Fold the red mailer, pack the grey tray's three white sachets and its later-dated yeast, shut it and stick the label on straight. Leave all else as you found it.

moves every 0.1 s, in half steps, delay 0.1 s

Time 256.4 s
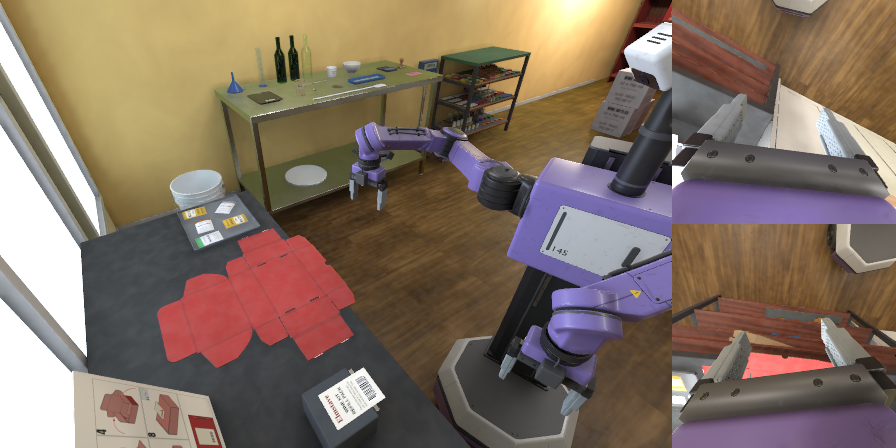C536 R522648480500600500577500436094e594615518 L586652328500600500577500436094e662563338

hold
R500494500 L500494500
R500482500e500482500 L500482500e500482500
R500466500e500466500 L500464500e500464500
R501448498e500448500 L500448500e500448500
R501436498e500438500 L501436498e502442501
R501434498e500438500 L501436498e502442501
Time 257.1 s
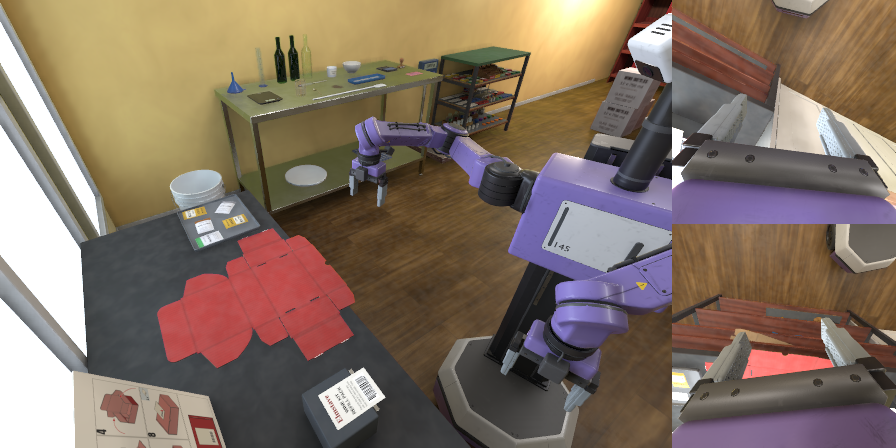C536 R522643480500600500577500436094e594610518 L586647328500600500577500436094e662558338

R500438500e500442500 L501440498e502444501
R500444500e500446500 L502444501e500446500
R500448500e500448500 L500448500e500448500
R500450500e500450500 L500450500e500448500
R502460501e502456501 L500460500e497452498
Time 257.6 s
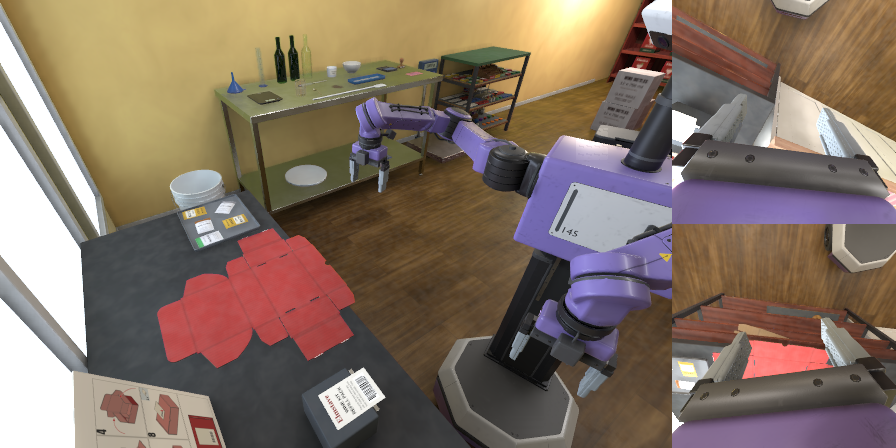C536 R522630479500600500577500436094e593597518 L586634328500600500577500436094e663546338

R500474500 Le497466498
hold
R500498500
hold
hold
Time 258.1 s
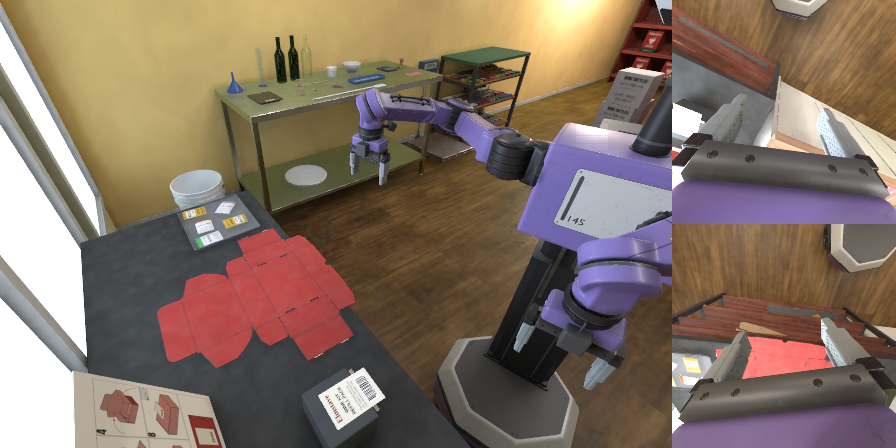C536 R522625480500600500577500436094e594591518 L586629328500600500577500436094e662540338

hold
hold
L506502499500502500500
L516514498499510494500e503504488
L534534499498522489500e505512475
L556556499498536482500e509520458
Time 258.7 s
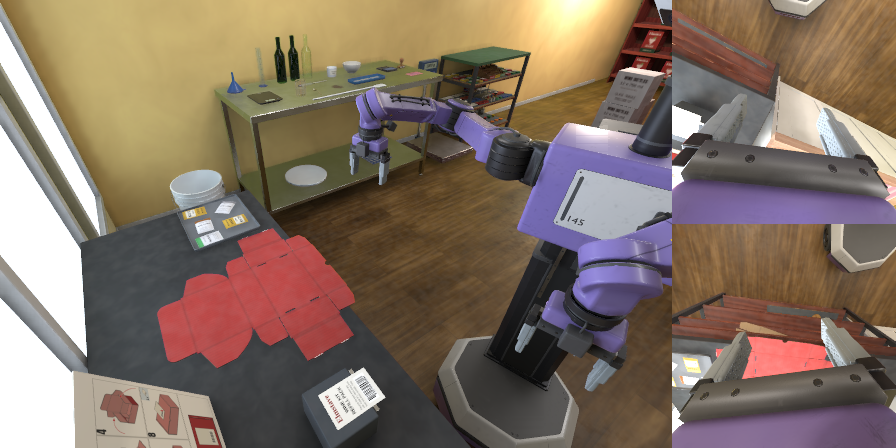C536 R522625480500600500577500436094e594591518 L587630328502600500575499434094e662540338

L575574500498550477500e514530444
L589584500497566476500e520538431
L596590504497578476500e526548421
L598590508497590479500e534558414
L590584513498600484500e537568412
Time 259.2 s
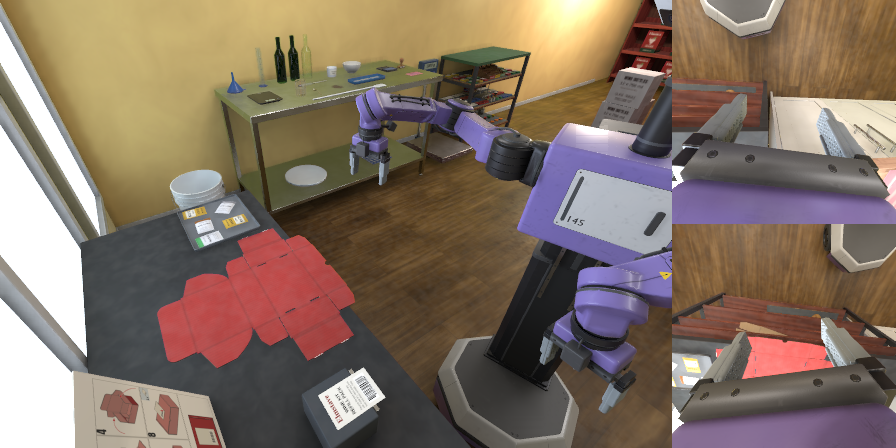C536 R522625480500600500577500436094e594591518 L604647328516598493539487409094e665547326

L577576518497606493500e546576413
L559564523496608502500e552582419
L540552530495604511500e554586428
L524534533492598519500e558586435
L510518536489588527500e561582445
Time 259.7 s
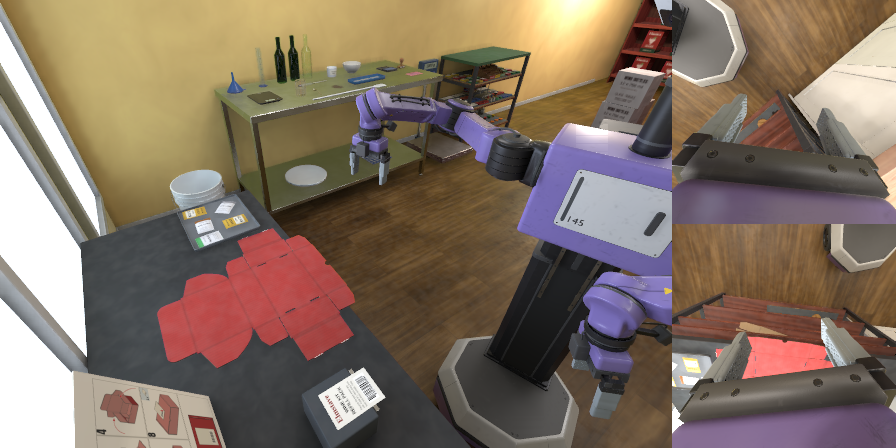C536 R522625480500600500577500436094e594592518 L618661333507598480465484408094e675563308

L501504534487578530500e558574457
L493492532487566530500e554566466
L491484528488552528500e548554475
L491482520490538525500e540542484
L494486516492526519500e528528490
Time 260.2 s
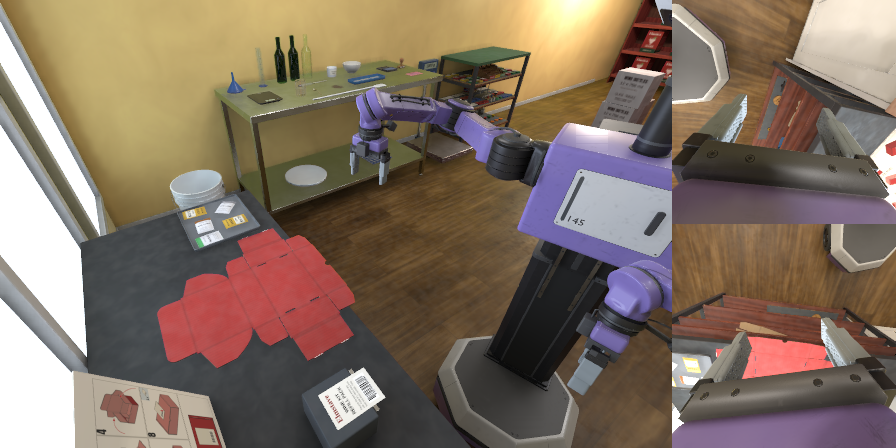C536 R522625480500600500577500436094e594591518 L618661339475594476429466439094e687578298

L496490509e516516494
hold
hold
L500500500500500500500
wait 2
R512508457500490500500 L501500498500500500462
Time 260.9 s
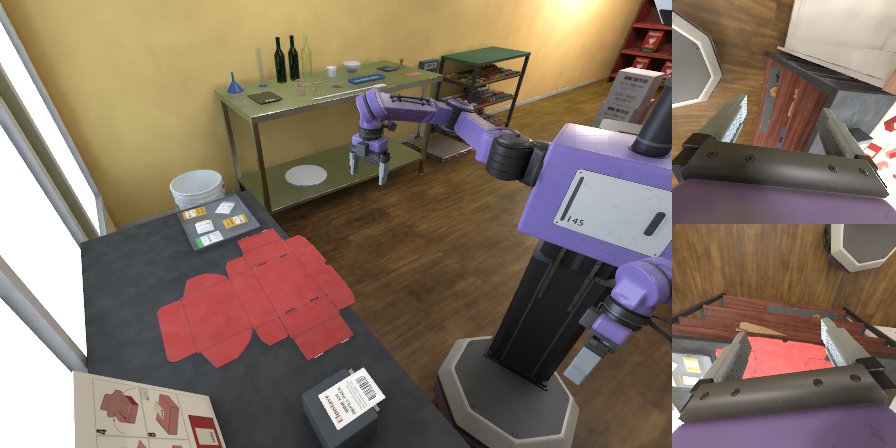C536 R522625480500600500577500436094e594591518 L617660341467591476426459446094e690582297

R525518416500480500500
R534526381500470500500
R538526371500468500500
R538526371500468500500
R539526374500468500500
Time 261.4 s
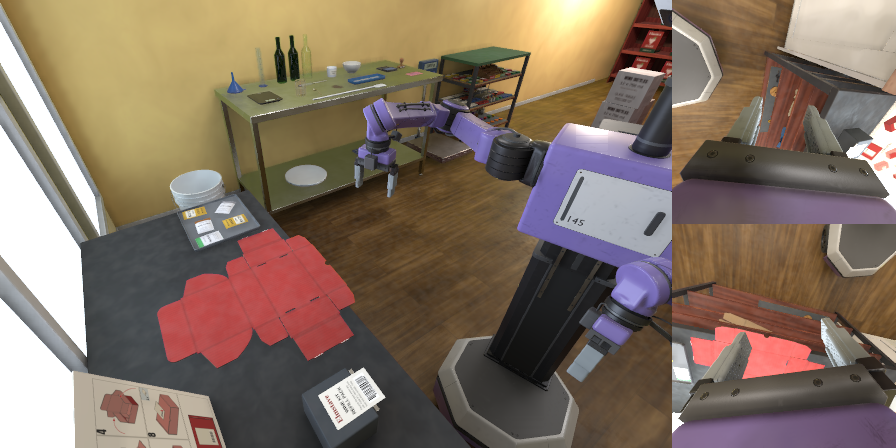C536 R526628463499600501585501448094e589592517 L617660341467591476426459446056e690582297

R539528374498468499500e422506469
R538528371498468499500
R538526371498468499500
R538526371498468499500
R538526371500468500500
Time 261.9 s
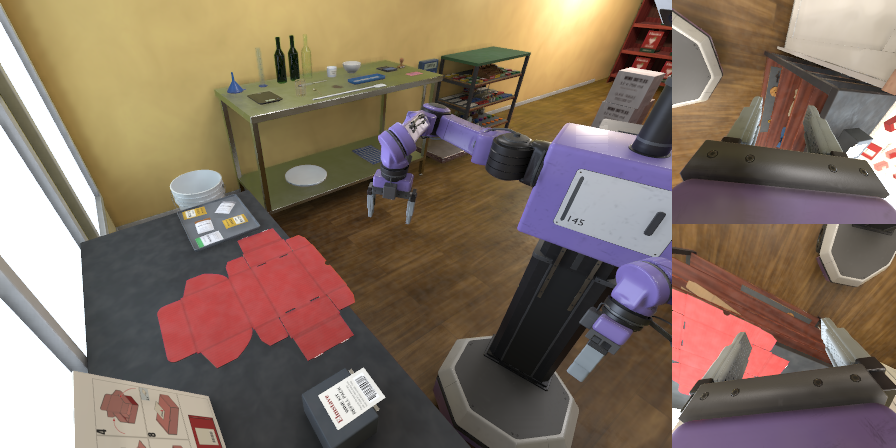C536 R534634436500600501595500469094e572592510 L617660341467591476426459446056e690582297

R538526371498468499500
R538526371498468499500
R537528373497468501500
R535526372499468502500
R535526372499468502500
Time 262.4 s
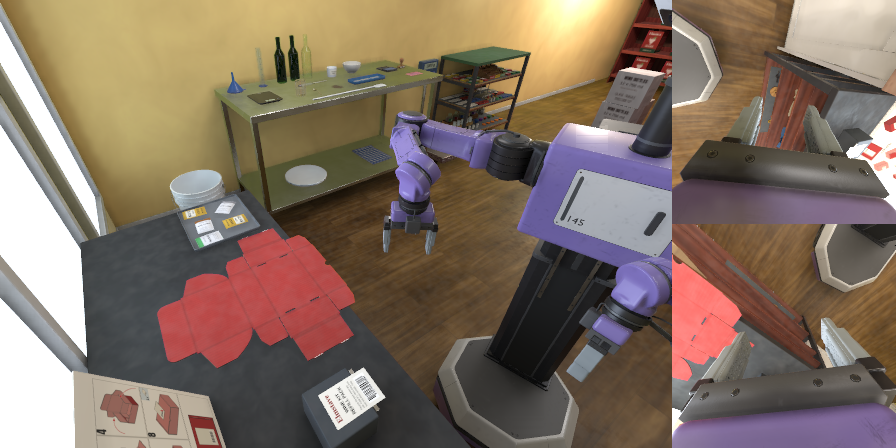C536 R542640409500600501600500492094e551592492 L617660341467591476426459446056e690582297

R537526370498468499500
R538528371498468499500
R538528371498468499500e461516365
R537526370497470501500e472520363
R537526370497468501500e483522363
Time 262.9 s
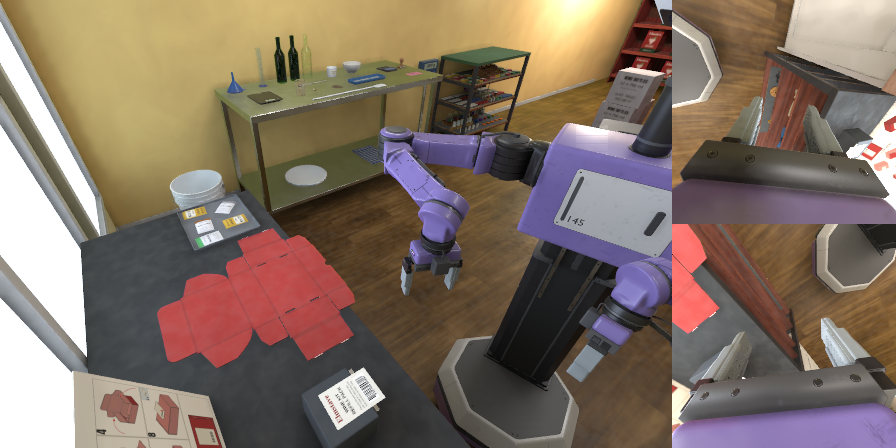C536 R550646382500600501599500516094e537593465 L617660341467591476426459446056e690582297

R537526370497468501500e495522364
R538526371497468501500e505520366
R537526370497468501500e516522369
R537526370497468501500e527524371
R537526370499468502500e537522373 L500500500
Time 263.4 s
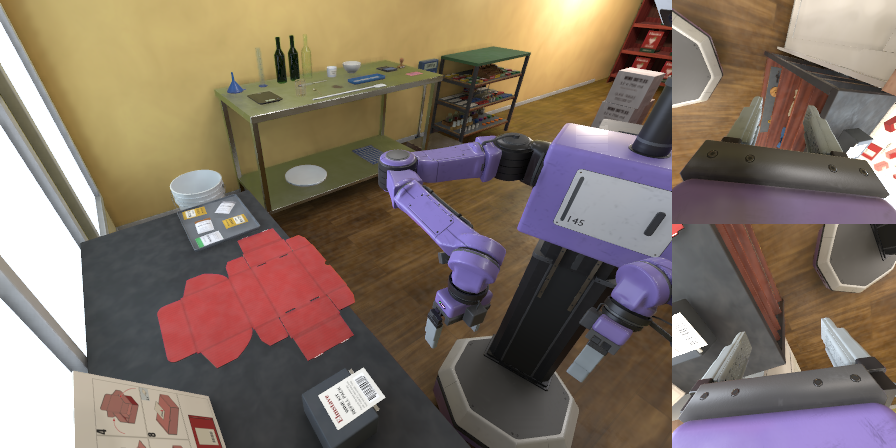C536 R557652355500600501592500538094e536598436 L617660341467591476426459446056e690582297

R535526372500470500500e548522375
R534526378497470501500e553526389
R524520415497480501500
R511510455497488501500
R502502487
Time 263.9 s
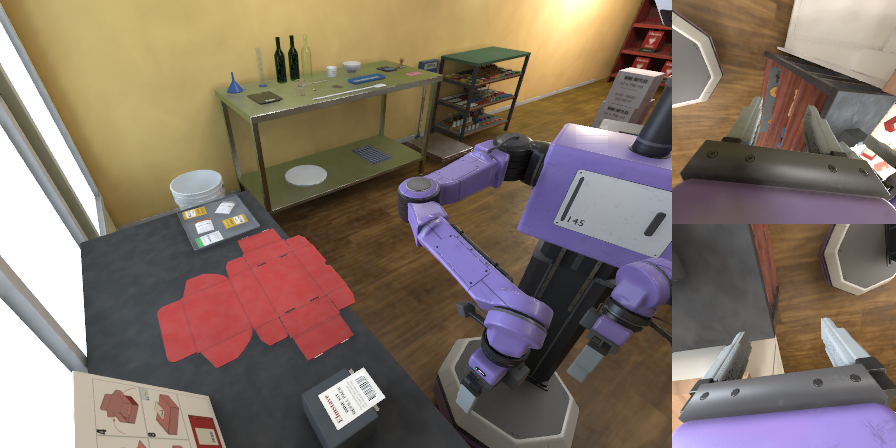C536 R565657329500600501582499558094e545603411 L617660341467591476426459446056e690582297

hold
hold
hold
hold
hold
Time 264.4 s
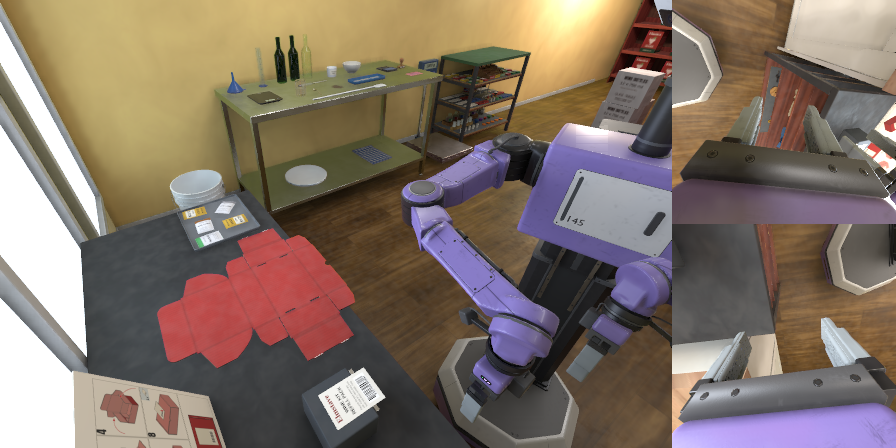C536 R565657328500600500581500559094e546603409 L617660341467591476426459446056e690582297

B500500497
B500500490
B500500482
B500500475
L499500502 B500500468
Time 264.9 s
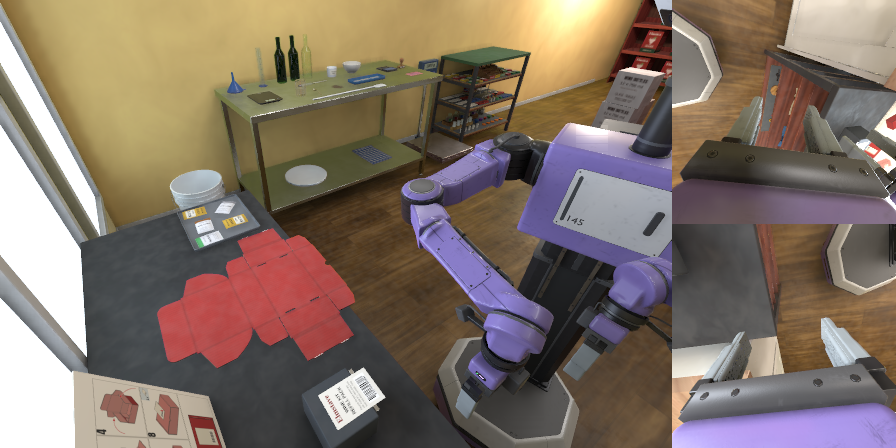C536 R563657330500600500582500557094e545603412 L616660342467591477425459448056e687582296

R499500502 B500500461
R499500502 L499500502 B500500454
B500500449
R499500502 B500500443
R499500502500502500500 L499500502 B500500437
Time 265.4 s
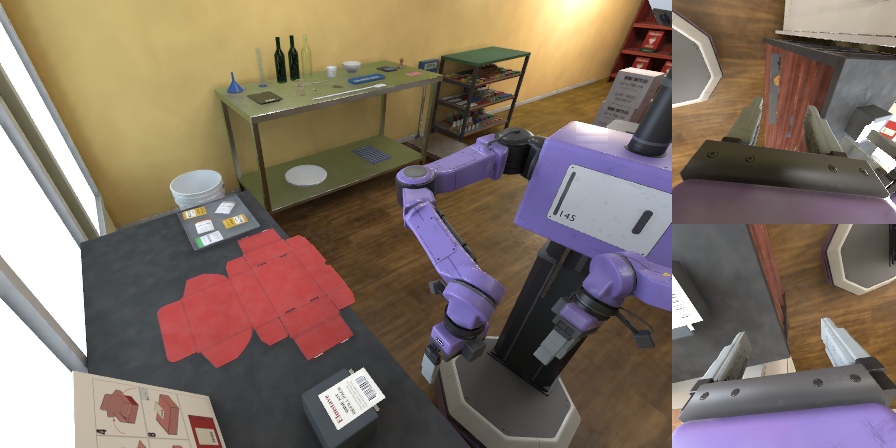C536 R551657346500600500590500545094e545603430 L605660350464591482418459459056e669582295

B500500432
B500500428
B500500424
R501500503 B500500420
B500500417
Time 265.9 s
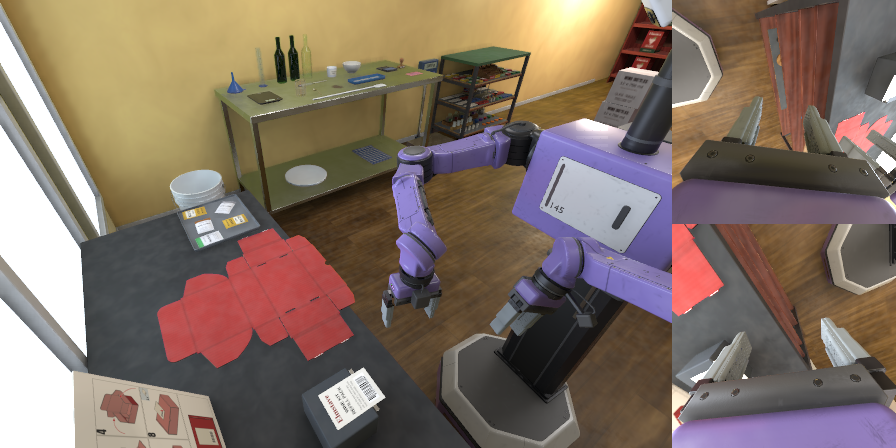C536 R536658377500600500598500520094e551603459 L589660368460591492411459481056e638582298

B500500415
L501498503 B500500413
B500500412
B500500411
B500500411
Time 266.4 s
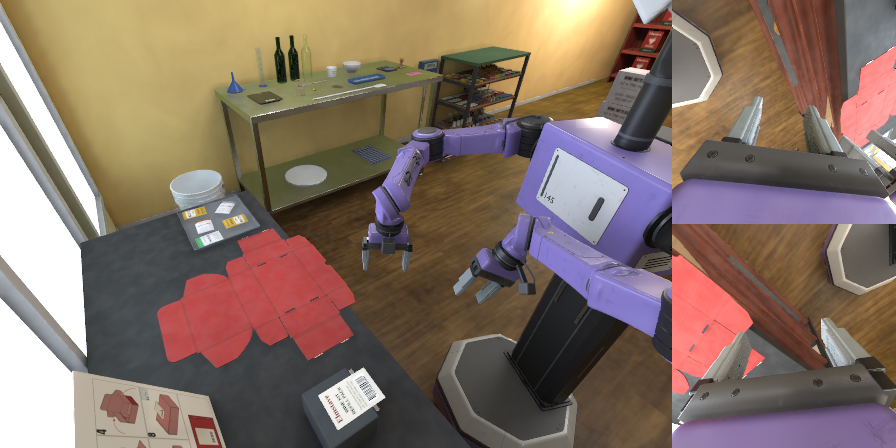C536 R529658419500600500599500490094e569603493 L577660394460591504409459509056e602582313

B500500412
R500498500 B500500413
B500500415
B500500418
B500500421
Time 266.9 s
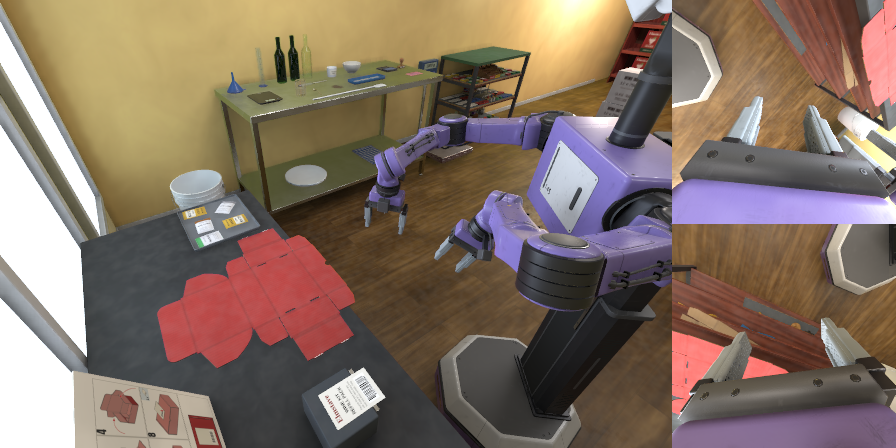C536 R535658462500600500591500459094e596603519 L573660423463591516416459537056e571582338

B500500425
B500500429
B500500434
L499500497 B500500439
B500500445
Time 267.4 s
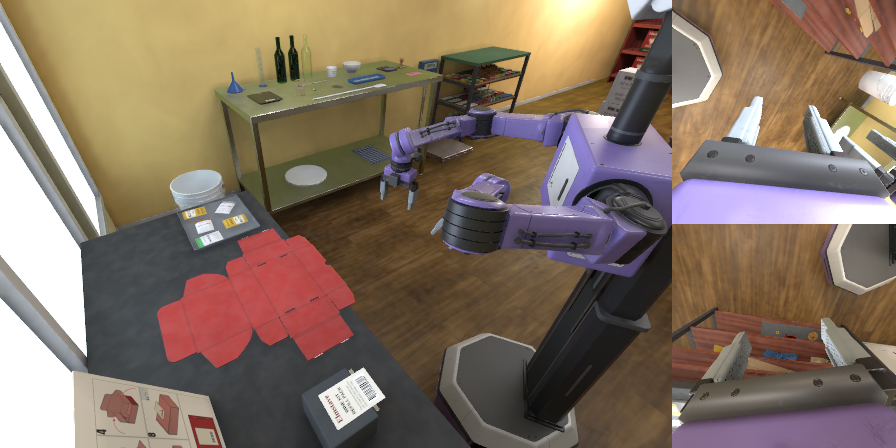C536 R551657495500600500577500436094e625603534 L577660448468591526429459558056e553582366

R499500497 B500500451
B500500457
B500500463
B500500470
B500500478
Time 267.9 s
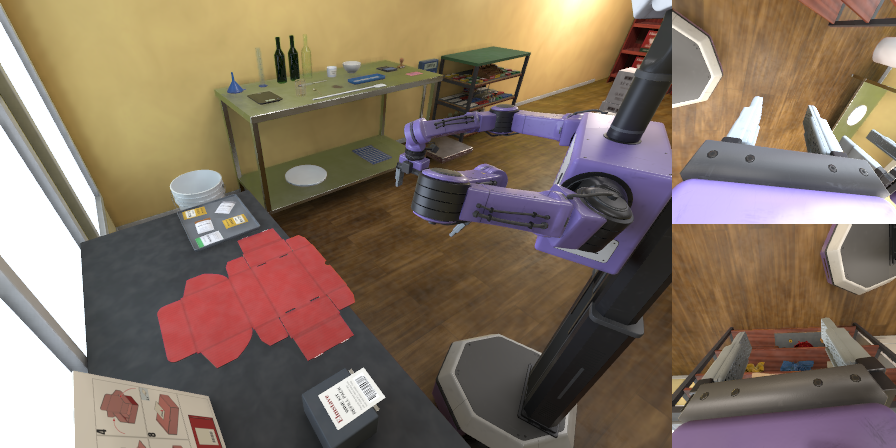C536 R565657514500600500565500424094e645603540 L583660462473591531440459569056e545582386

B500500485
R498500496500498500500 L499500497 B500500492
B502500498
B507500501
B514500501
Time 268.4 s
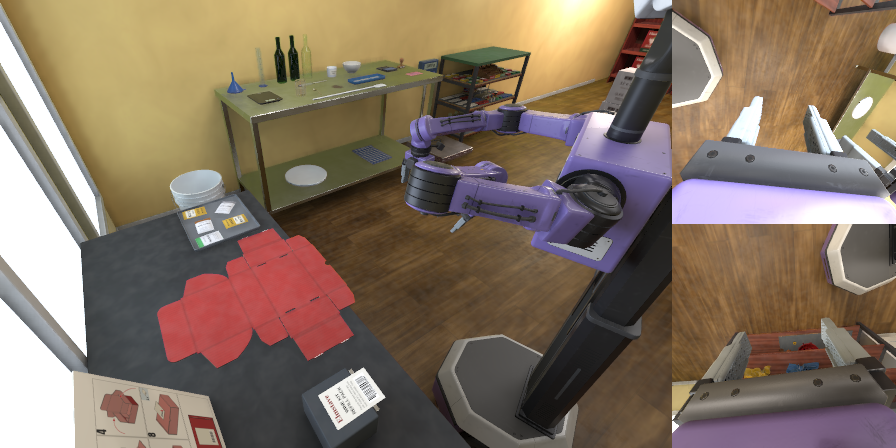C536 R570657518500600500562500421094e650603541 L585660466475591532444459572056e543582392

B522500500
B529500500
B536500500
B542500501
R499500502 B549500501
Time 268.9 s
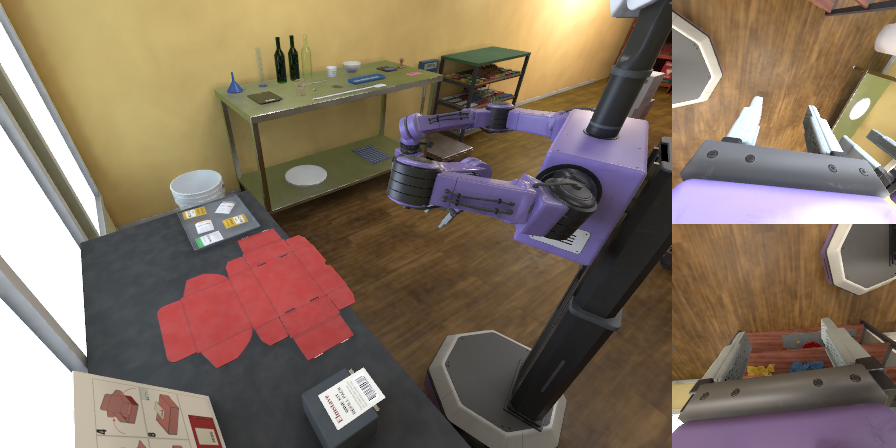C536 R560657525500600500562500422094e641603548 L575660474475591532444459572056e534582399

B554500500
B559500500
B563500500
B567500501
B571500501
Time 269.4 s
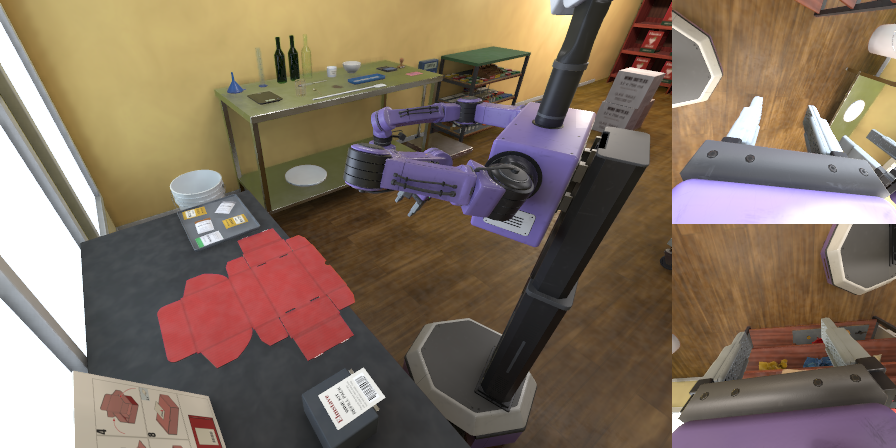C536 R537657543500600500562500422094e618603565 L552660491475591532443459572056e511582417

B573500501
B575500500
B575500500
B576500500
B575500501
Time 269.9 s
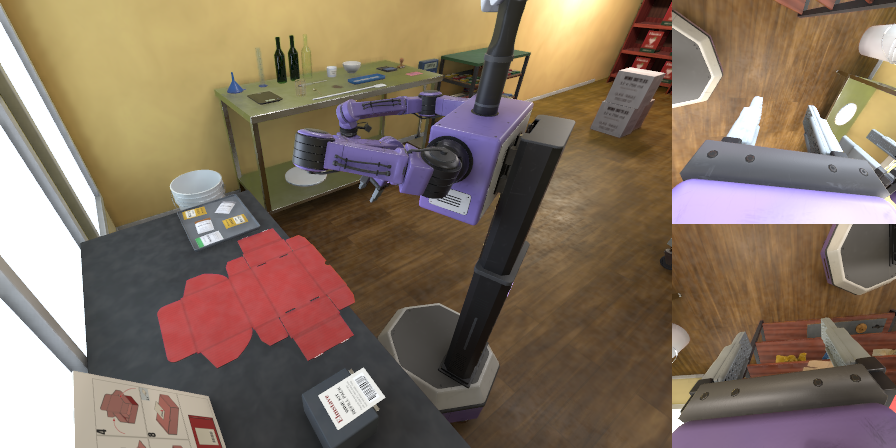C536 R507657566500600500562500422094e587603588 L522660514475591532443459572056e481582439

B574500501
B572500501
B570500500
B567500500
B562500500
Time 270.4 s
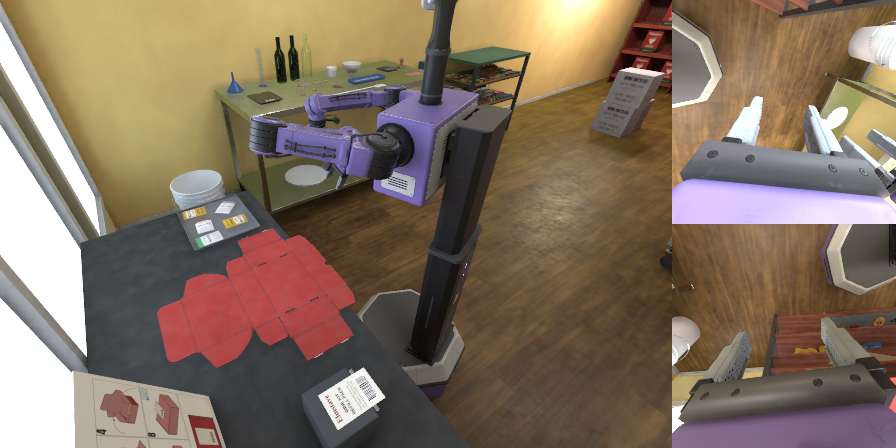C536 R476658589500600500562500422094e557603611 L491660537475591532443459572056e451582462

B557500500
B552500500
B547500501
B541500501
B534500500
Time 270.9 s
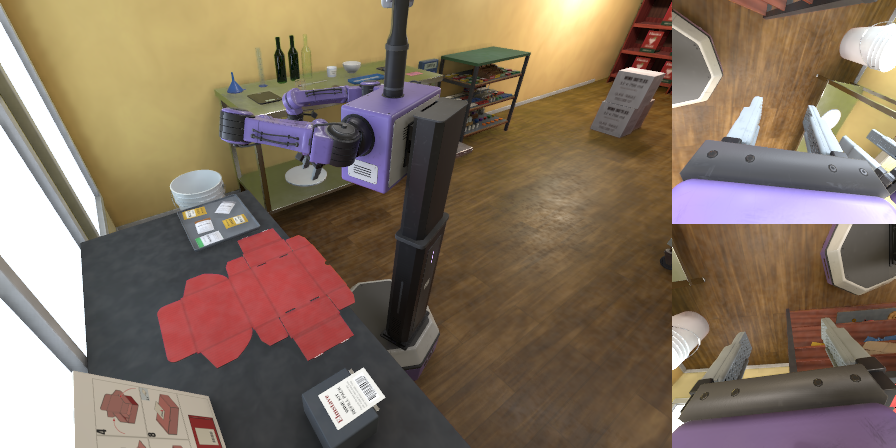C536 R453658606500600500562500422094e534603629 L468660554475591532443460572056e428582480

B527500500
B519500500
B512500500
hold
B501500503
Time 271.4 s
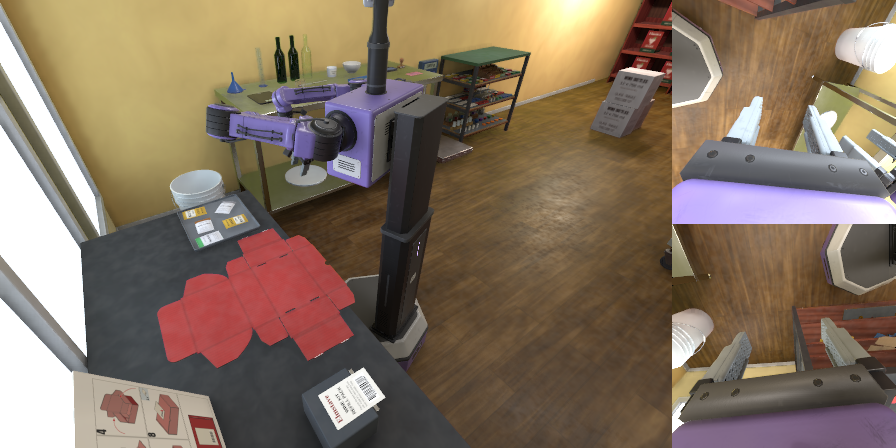C536 R442658614500600500562500422094e523603637 L458660562475591532443460571056e417582488

B500500510
B500500518
B500500526
R497500498 B500500532
L499500497 B500500539
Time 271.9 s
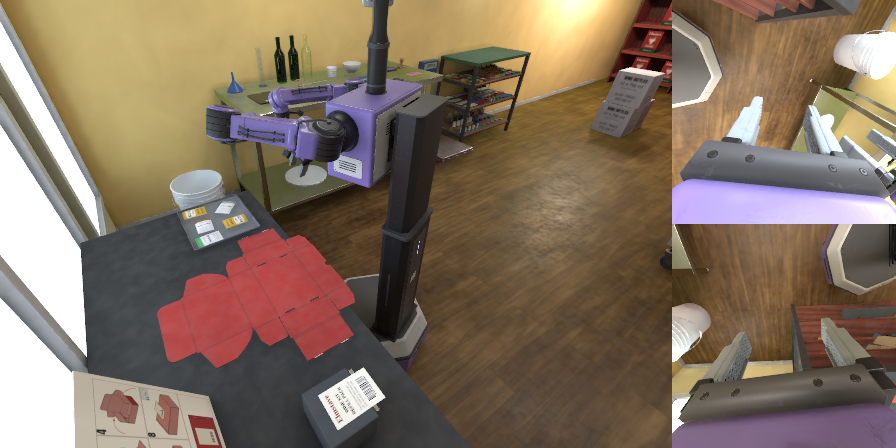C536 R438657610500600500566500425094e518603636 L456660559473591531440459569056e418582482

B500500546
B500500553
R499500497 L498500499 B500500558
B500500563
B500500568
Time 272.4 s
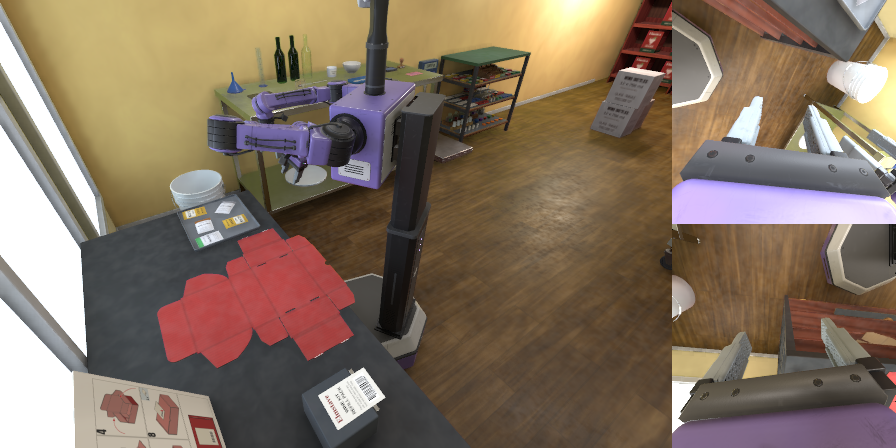C536 R424657591500600500578500437094e498603631 L450660544468591526429459558056e426582462

B500500573
L501498498 B500500577
B500500580
B500500583
B500500586
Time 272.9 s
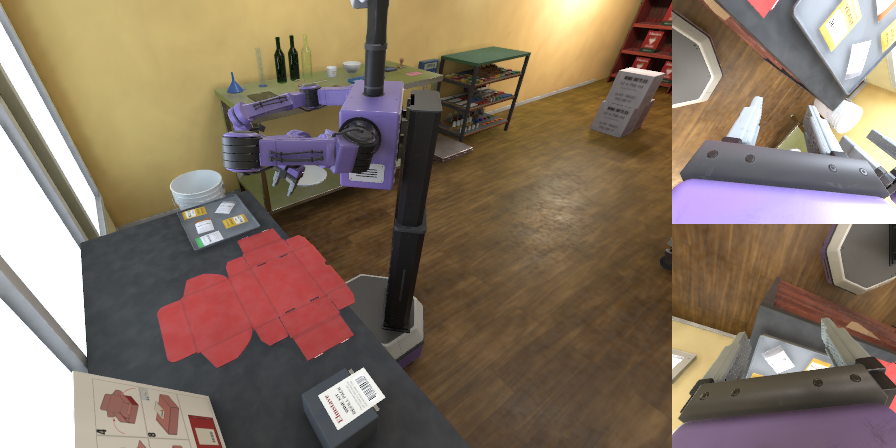C536 R408657558500600500592500460094e469603615 L446660519463591516416459537056e445582434

R501500498 B500500588
B500500588
B500500588
B500500588
B500500588
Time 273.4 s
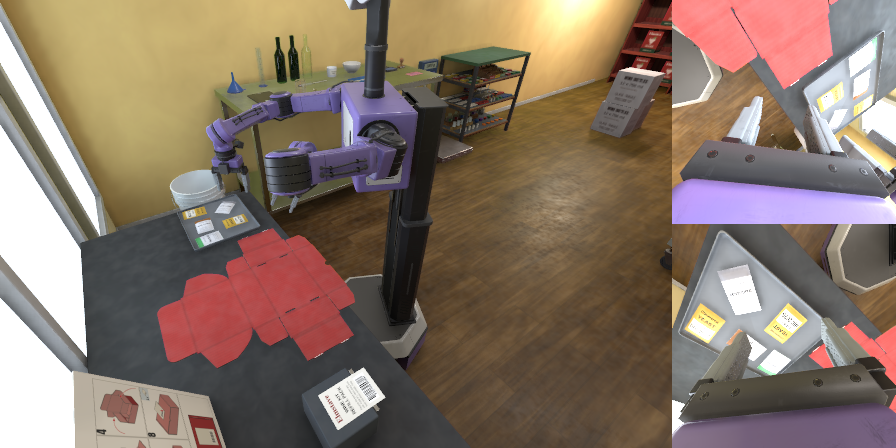C536 R402658515500600500600500490094e442603589 L450660490460591504409459509056e475581409

R500498500 B500500586
B500500584
B500500581
B500500577
B500500573
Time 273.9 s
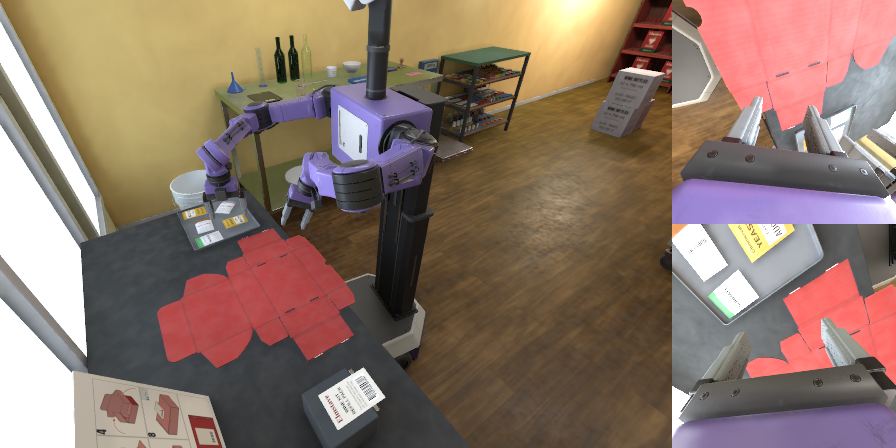C536 R409657473500600500598500521094e425603556 L463660464460591492411459481056e511581394

R499500502 B500500569
B500500564
B500500558
B500500552
L499500502 B500500547
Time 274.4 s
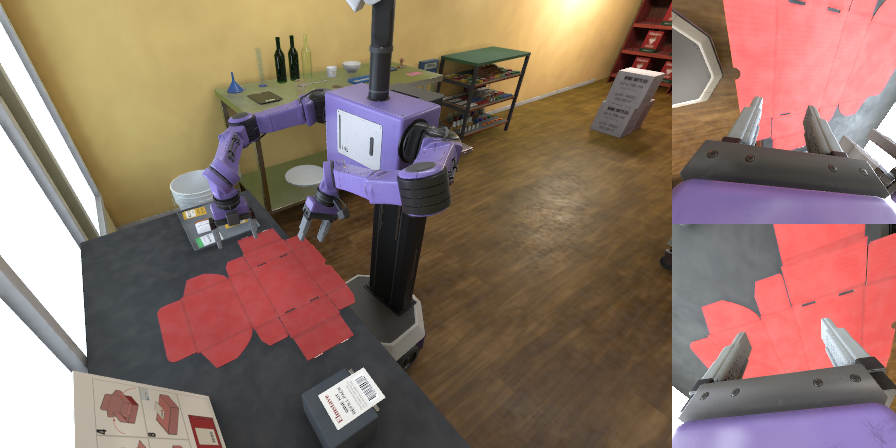C536 R424657443500600500590500544094e419603527 L478660447463591482418459460056e542582391

R501500503 B500500540
B500500533
R498500503 B500500525
B500500518
L499500502 B500500511
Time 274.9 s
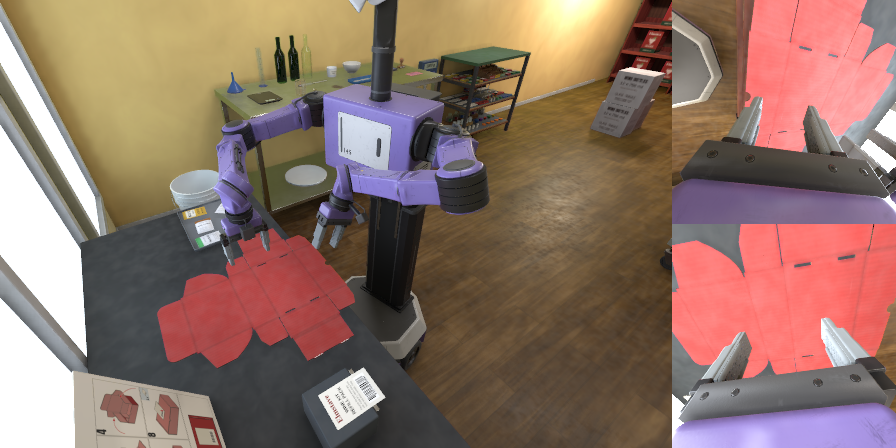C536 R435657428500600500583500556094e419603510 L488660439466591477424459449056e559582393

hold
hold
hold
R502540518500504500500 L502536511500504500500
R504580534500506500500e490538532 L503572521500508500500
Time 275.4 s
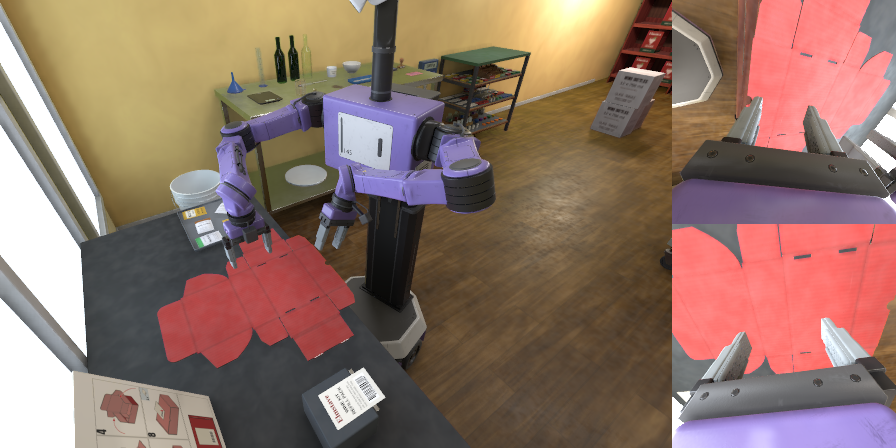C536 R437657426500600500582500557094e419603508 L489660438467591477425459448056e561582393

R506612548500510500500e490554539 L503600531500510500500
R505616549500510500500e494558542 L503600531500510500500
R505612539e500554532 L503572524
R505602528500504500500e505548521
R504582512e509538508
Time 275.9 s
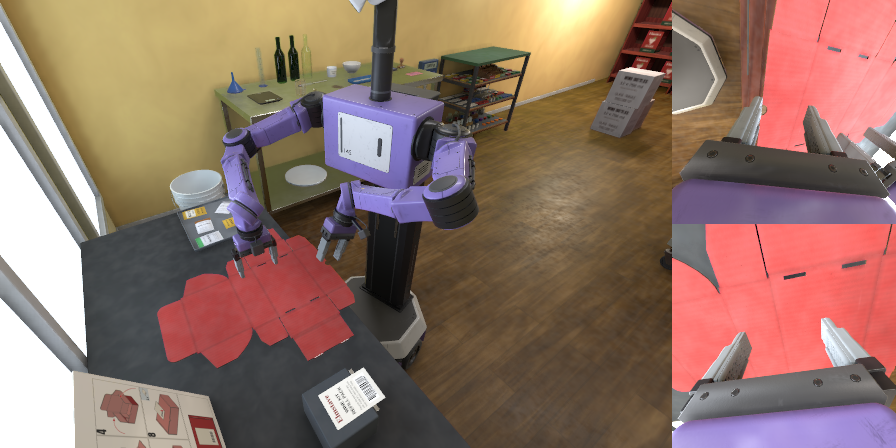C536 R437678434500600500585500553094e418612515 L490677444466591479422460452056e554592394

R502560504 L503502499
R500534500
R500522500
hold
hold
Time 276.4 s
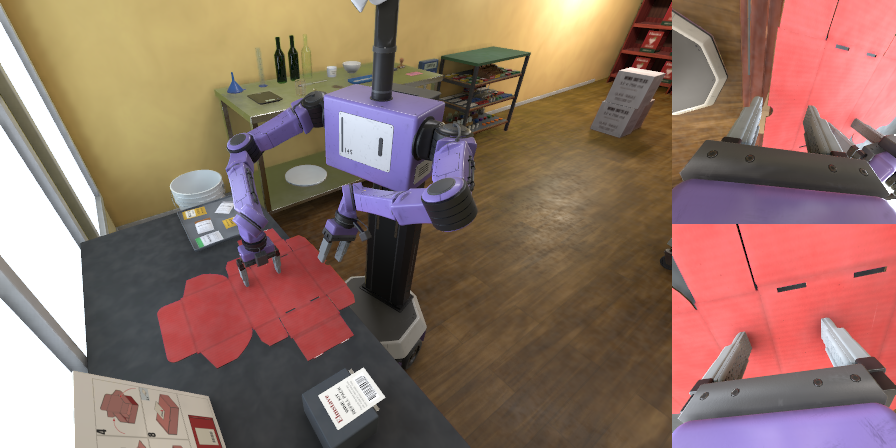C536 R438687436500600500585500552094e419617516 L491678445465591479422459452056e554593394

hold
hold
L496500495
L494500494
hold
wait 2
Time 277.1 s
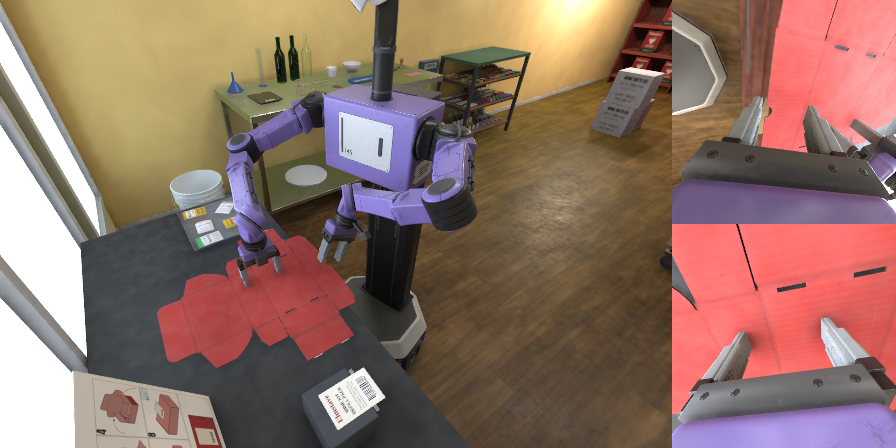C536 R438687436500600500585500552094e419617516 L490678444465591479422459452056e554593394

R500524500 L491522492
R500526500 L485544487
L481562485e491538503
L480560484e492540504
L480538484
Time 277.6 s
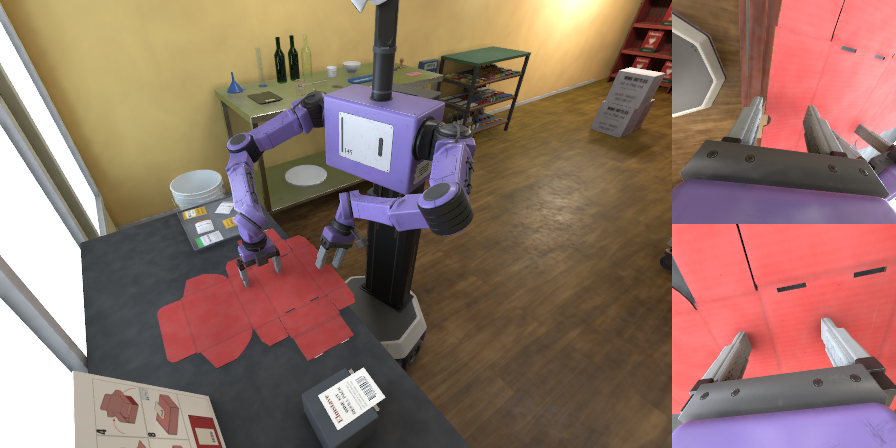C536 R438687436500600500585500552094e419617516 L488685443465591479422459452056e553596394

L481510485
L485484490501502498500
L490466493503502495500
L486450488508500488500
L478440483511500483500e503448499
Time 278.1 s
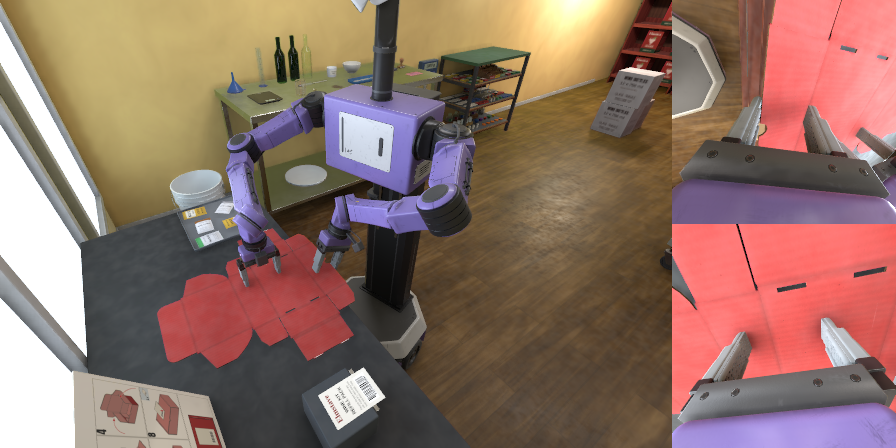C536 R438687436500600500585500552094e419617516 L486685441467592480421461453056e552597395

L470436473513500480500e502452501
L464440461513500480500e504460501
L459448450511500483500
L454460443508500488500
L450472438504500493500
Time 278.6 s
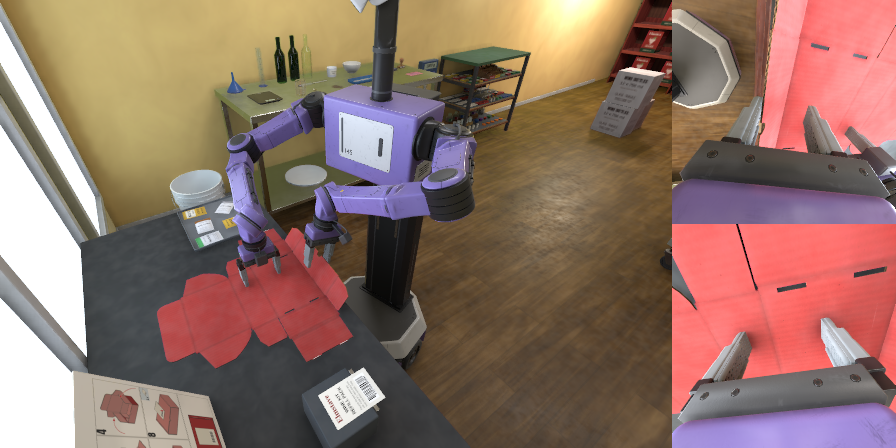C536 R438687436500600499586500551094e419617516 L480673435480597488417477450056e553588394

L447484435e491498503
L444498436e489510502
L446510437e486518503
L446524444e473524508
L443536452e469526510
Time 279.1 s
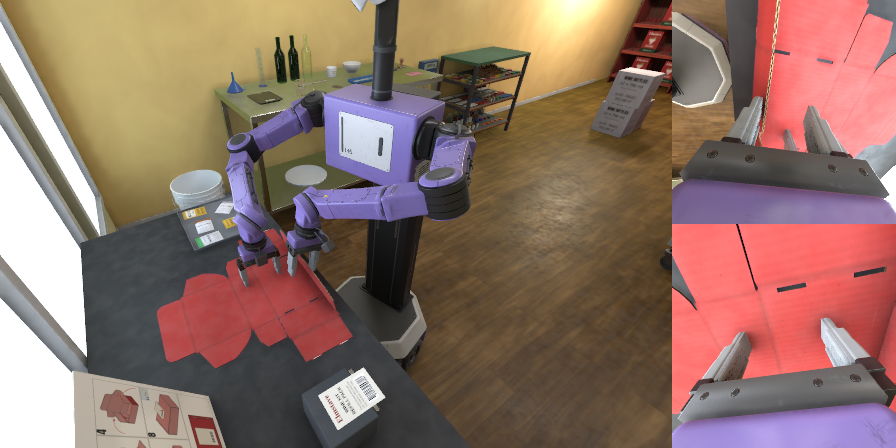C536 R438687436500600500586500551094e419617516 L470671424483598490416480449056e551588395

L449550461e466534511
Re503510502 L456556468e469538513
L471546478
L486528486
L501502496
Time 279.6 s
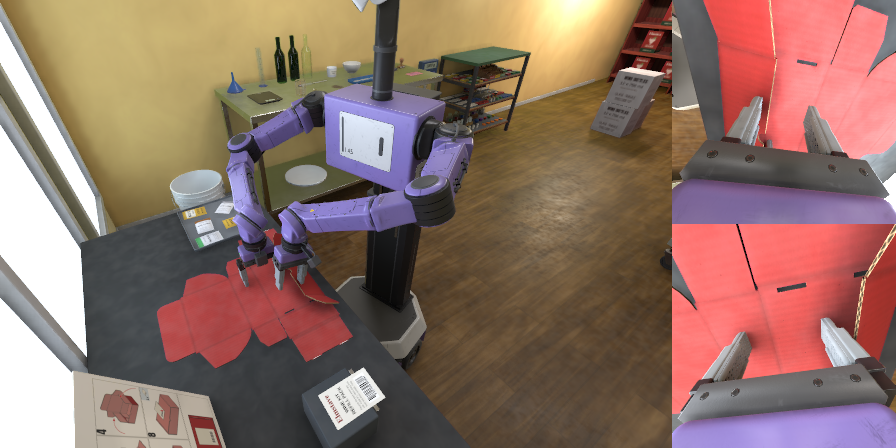C536 R438687436500600500586500551094e419617516 L462677419483598490416481449057e545594397

R501526503 L516476506
L534462518
R501526503 L551460527e544468484
L563480535e543478486
L570506540501500498480e541494486
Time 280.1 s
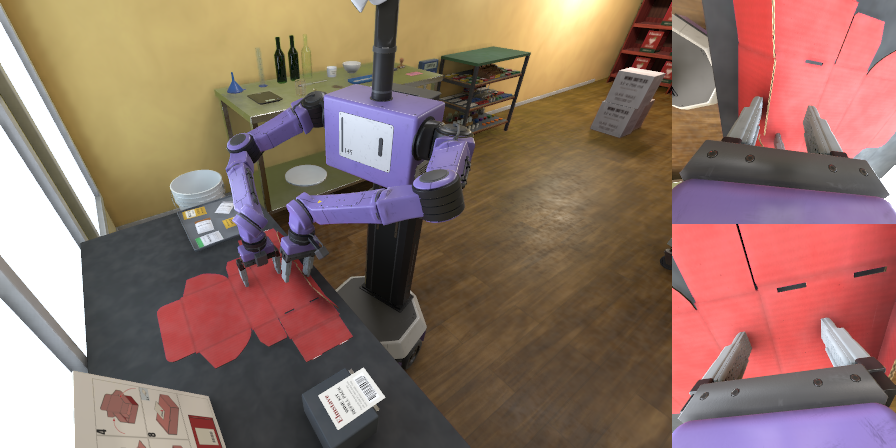C536 R438687436500600500586500551094e419617516 L468672422482598489416479449056e548589396

L575526543e537502488
L571530541502500497500e530508491
L550522529
hold
hold
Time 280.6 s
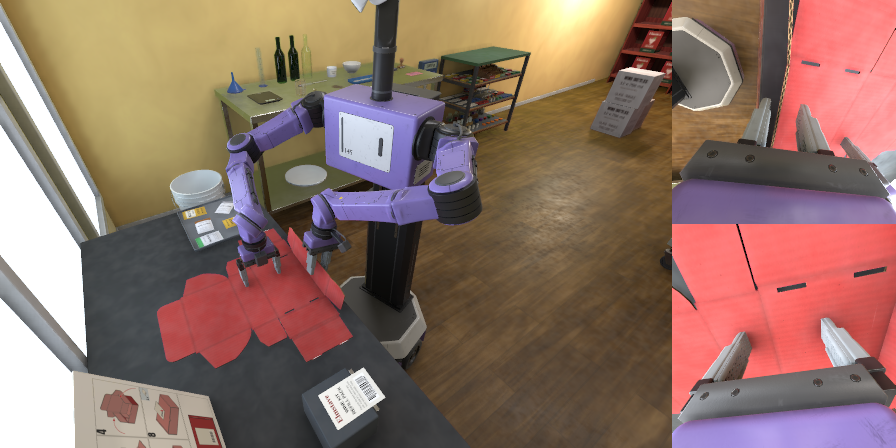C536 R438687436500600500586500551094e419617516 L482675430483598490416480449036e556589393

L498504499501500498464
hold
hold
hold
hold
hold
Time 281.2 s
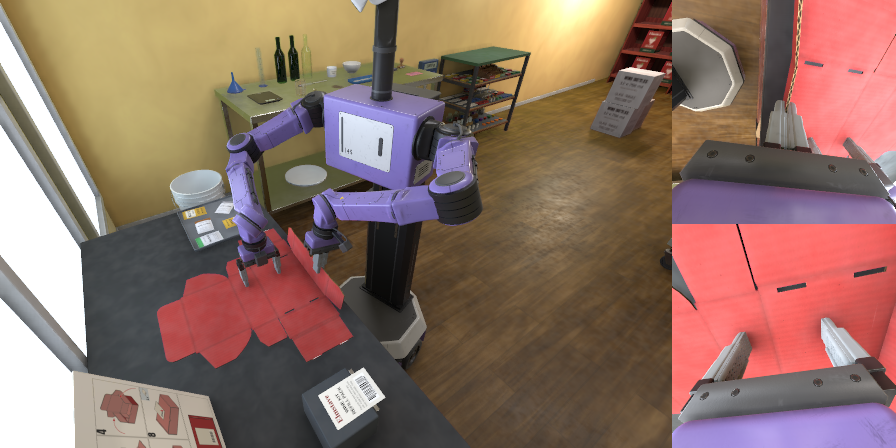C536 R438687436500600500586500551094e419617516 L482675430483598490416480450002e556589393

R501502503
R498480499500496500500 L497502498501498498500
R494476484500488500500e501492491 L493502496501490498500
R485476466500480500500e511496476 L487502494500480500500
R484490453500474500500e520504463 L484502492500474500500
R481498446500472500500 L480502491500470500500
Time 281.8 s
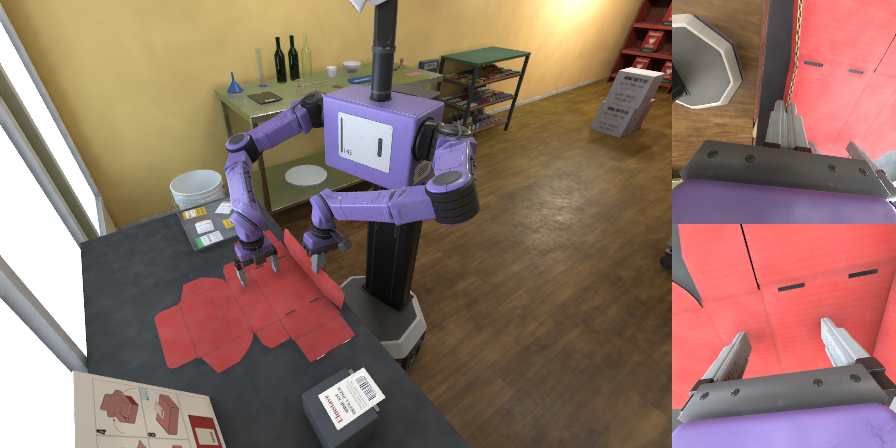C536 R437684433500600500582500557094e419616514 L481675430484598489419481444002e555589394

R479502445500472500500 L476502489500470500500
R481502449500472500500 L477502492500472500500
R492506468 L484502494500482500500
R502514487497490501500 L492502497500490500522
R506528499
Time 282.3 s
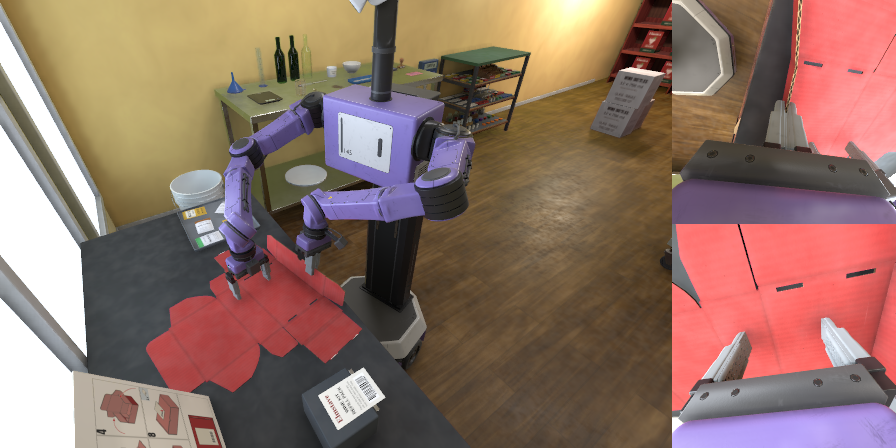C536 R433685423500600501570499571094e424616505 L477675428487598486431481430002e550588395

R503540502e509522501 L498502499
R502534501500500500500e510520499
hold
hold
hold
